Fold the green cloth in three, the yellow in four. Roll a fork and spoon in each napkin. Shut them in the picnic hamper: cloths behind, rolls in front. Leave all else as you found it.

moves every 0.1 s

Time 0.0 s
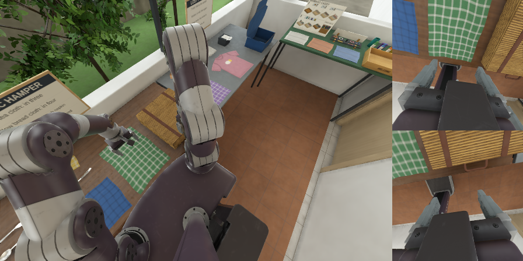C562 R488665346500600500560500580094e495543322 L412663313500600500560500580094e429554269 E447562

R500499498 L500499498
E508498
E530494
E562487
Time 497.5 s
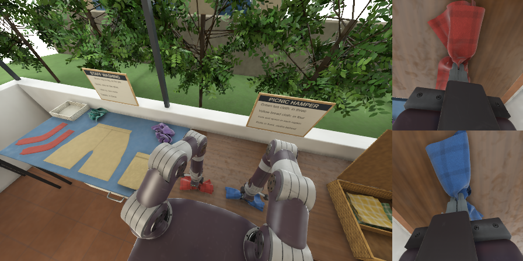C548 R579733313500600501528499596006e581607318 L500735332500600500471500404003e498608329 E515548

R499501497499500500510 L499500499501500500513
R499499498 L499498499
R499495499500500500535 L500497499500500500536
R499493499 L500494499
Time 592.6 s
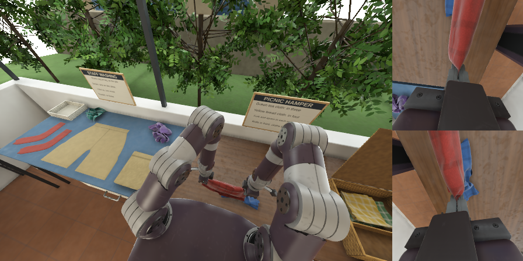C548 R571696307500600500528500596006e569570304 L512697325501600500471500404007e507570320 E515548

B499495500
B499495500
B500494500
B500495500
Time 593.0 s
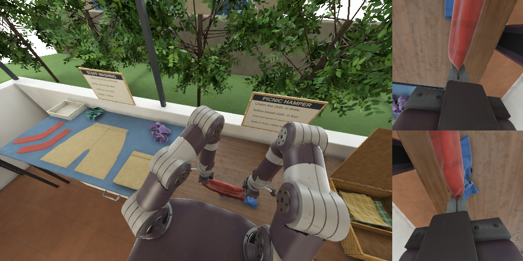C548 R571696307500600500528500596006e570570304 L512697325501600500471500404007e508570320 E515548

B500495500
B500496500
B500496501
B500496500
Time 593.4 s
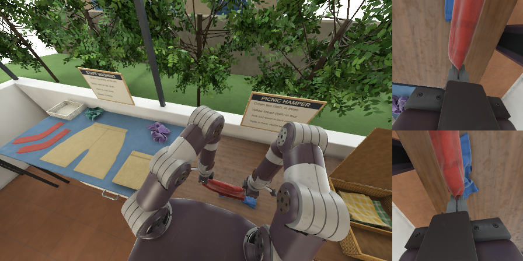C548 R571696307500600500528500596006e570570304 L512697325501600500471500404007e507570320 E515548

B500496500
B500497500
B500497500
hold
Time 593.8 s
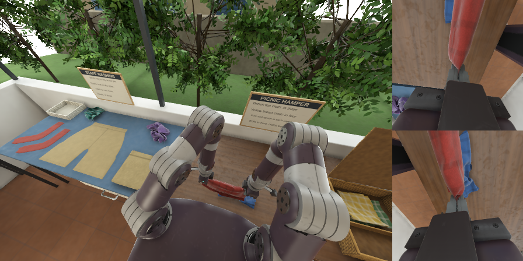C548 R571696307500600500528500596006e570570304 L512697325501600500471500404007e507570320 E515548

B500498500
hold
hold
hold
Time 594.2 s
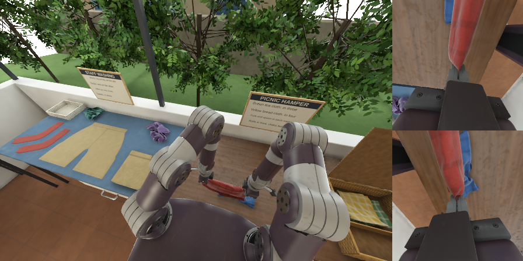C548 R571696307500600500528500596006e570570304 L512697325501600500471500404007e508570320 E515548

B500499500
hold
hold
B500499500
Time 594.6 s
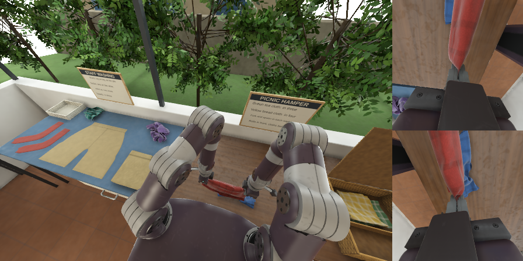C548 R571696307500600500528500596006e570570304 L512697325501600500471500404007e507570320 E515548

B499498500
B499497500
B500497500
B500497500
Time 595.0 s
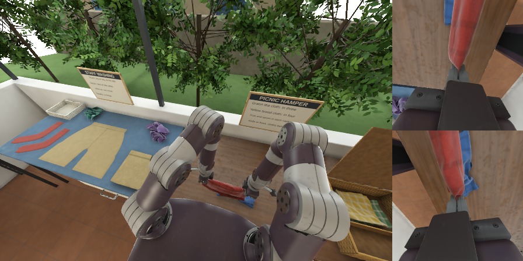C548 R571696307500600500528500596006e570570304 L512697325501600500471500404007e508570320 E515548

B500497500
B500496500
B500496500
B500495500
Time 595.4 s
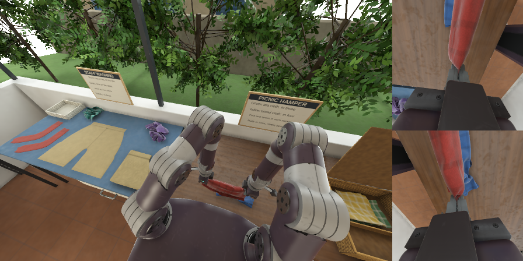C548 R571696307500600500528500596006e570570304 L512697325501600500471500404007e508570320 E515548

B500495500
B500495500
B500495500
B500495500
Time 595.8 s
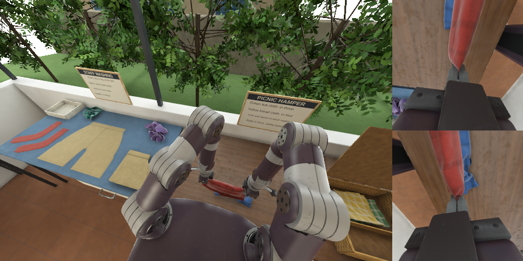C548 R571696307500600500528500596006e570570304 L512697325501600500471500404007e507570320 E515548

B500494500
B499494500
B499494500
B500495500
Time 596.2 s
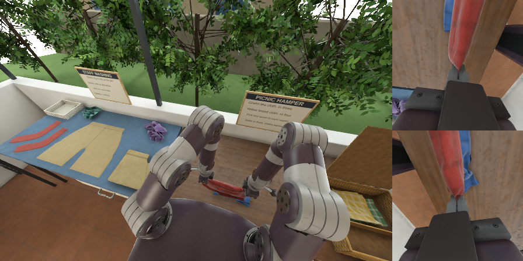C548 R571696307500600500528500596006e569570304 L512697325501600500471500404007e507570320 E515548

B500495500
B500495501
R499499500 B500494501
B500494500
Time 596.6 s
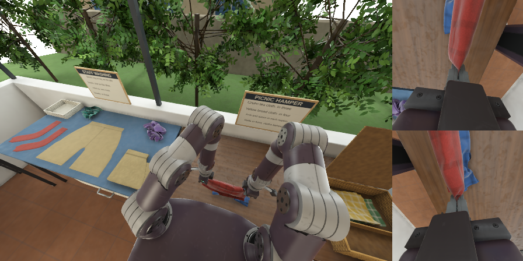C548 R571696307500600500528500596006e570570304 L512697325501600500471500404007e508570320 E515548

B500495500
B500496500
B500496500
B499496500
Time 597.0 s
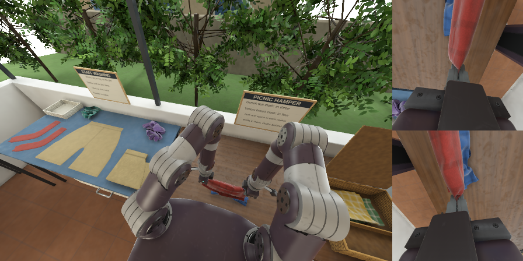C548 R571696307500600500528500596006e570570304 L512697325501600500471500404007e507570320 E515548

B500496500
B500496500
B500497500
B500497500
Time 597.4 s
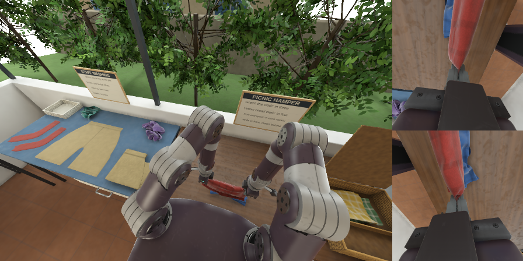C548 R571696307500600500528500596006e569570304 L512697325501600500471500404007e507570320 E515548

hold
B500498500
hold
B500499500
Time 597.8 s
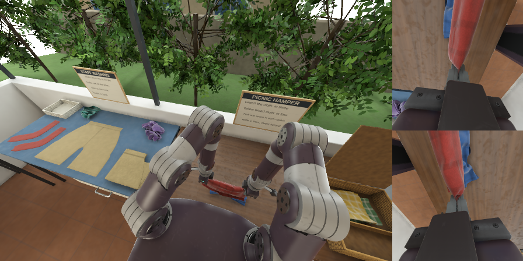C548 R571696307500600500528500596006e570570304 L512697325501600500471500404007e508570320 E515548

hold
hold
B500499500
hold
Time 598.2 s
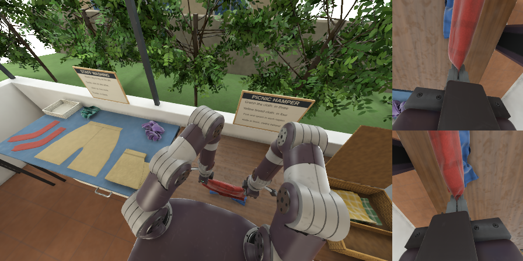C548 R571696307500600500528500596006e570570304 L512697325501600500471500404007e508570320 E515548

B499498500
hold
B500498500
B500497500
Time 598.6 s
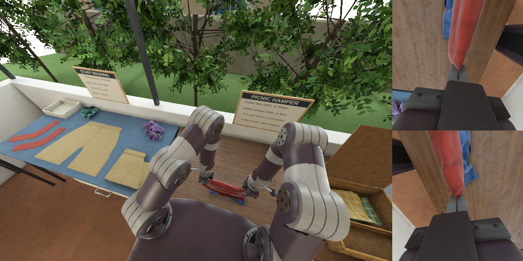C548 R571696307500600500528500596006e570570304 L512697325501600500471500404007e508570320 E515548

B500496500
B500496500
B500496500
B500496500
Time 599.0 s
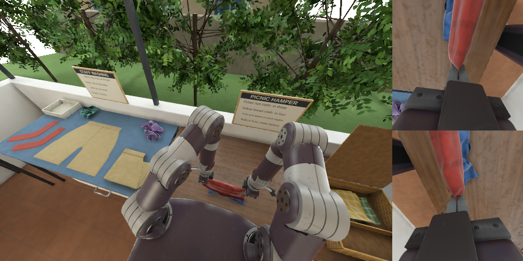C548 R571696307500600500528500596006e570570304 L512697325501600500471500404007e507570320 E515548

B500496500
B500496500
B500495500
B500495500
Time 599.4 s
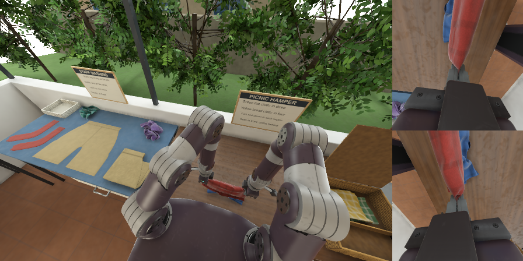C548 R571696307500600500528500596006e570570304 L512697325501600500471500404007e508570320 E515548

B500494500
B499494500
B499494500
B500495500
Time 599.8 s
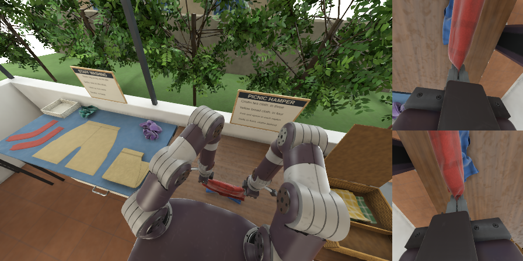C548 R571696307500600500528500596006e569570304 L512697325501600500471500404007e507570320 E515548

B500495500
B500495500
B500494500
B500494500
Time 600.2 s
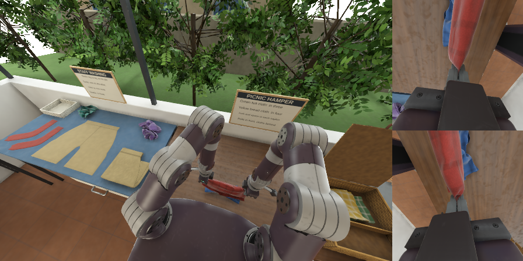C548 R571696307500600500528500596006e570570304 L512697325501600500471500404007e508570320 E515548

B500495500
B500495500
B500495500
B500495500
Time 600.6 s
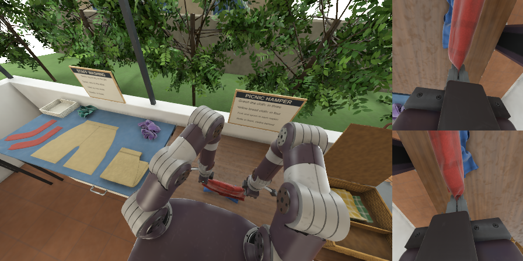C548 R571696307500600500528500596006e570570304 L512697325501600500471500404007e507570320 E515548

B500496500
B499496500
B499497500
B500497500
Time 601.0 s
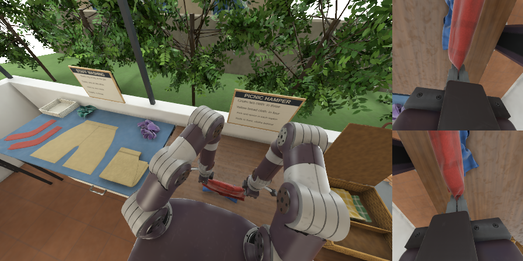C548 R571696307500600500528500596006e570570304 L512697325501600500471500404007e507570320 E515548

B500497500
hold
B500498500
hold
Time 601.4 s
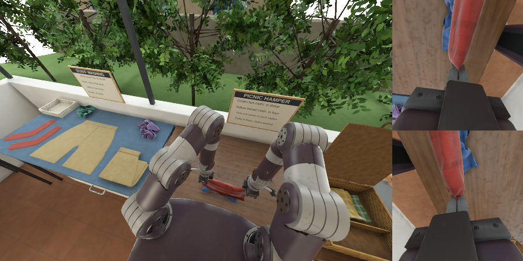C548 R571696307500600500528500596006e570570304 L512697325501600500471500404007e508570320 E515548

hold
hold
hold
B500499501
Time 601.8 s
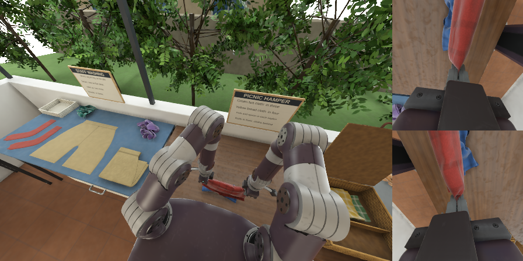C548 R571696307500600500528500596006e570570304 L512697325501600500471500404007e508570320 E515548

hold
B500498500
hold
B500498500
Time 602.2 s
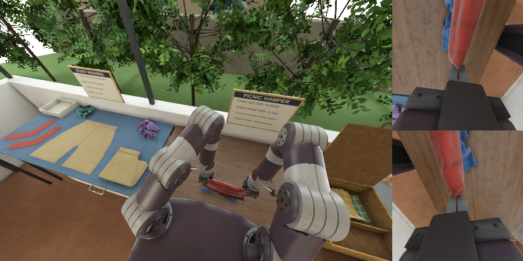C548 R571696307500600500528500596006e570570304 L512697325501600500471500404007e507570320 E515548

B500497500
B500496500
B500496500
B500496500
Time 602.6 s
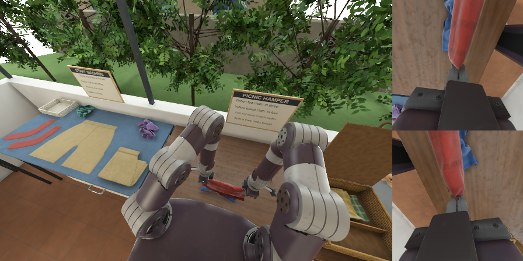C548 R571696307500600500528500596006e570570304 L512697325501600500471500404007e507570320 E515548

B500496500
B500496500
B499495500
B499495500
